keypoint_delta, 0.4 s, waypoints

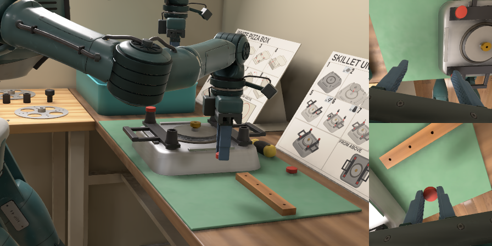R 97 342 1093, 0 100 0, 9 0 -100, 24. L -16 229 1504, 1 100 -1, 6 -1 -100, 80. Base. Camera 1241, 1 25 97, 100 -6 0

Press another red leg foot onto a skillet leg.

R425450602492501474505501528 L500500500 B500500500
